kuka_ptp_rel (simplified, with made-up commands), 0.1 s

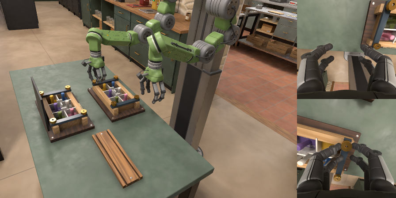R joints -1 0 56 43 137 124 -147, 549 -185 88, 0 0 -100, 26 -96 0, 22, tips 18 -19 147, 18 20 147, -18 16 146, -18 -16 146. L joints 0 -34 84 61 122 146 -147, 440 199 167, 0 0 -100, 3 -100 0, 69, tips 18 43 147, 18 -43 146, -18 -42 146, -18 42 147. Torso joints 832. Base. Camera 964 850 697, -51 -66 -55, -82 57 9

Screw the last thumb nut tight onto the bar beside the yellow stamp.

R: PTP_REL {A1 -0.26, A2 -0.05, A3 -0.55, A4 0.99, A5 -0.30, A6 0.53, A7 5.49}
R: GRIP(4.0)
R: SET_thumb({thumb_x 0.0, thumb_y 9.9, thumb_z -5.4})
R: SET_index({index_x 0.0, index_y -13.5, index_z -9.4})
R: SET_middle({middle_x 0.0, middle_y -13.4, middle_z -8.9})
R: SET_ring({ring_x 0.0, ring_y 13.2, ring_z -9.0})
L: GRIP(69.7)
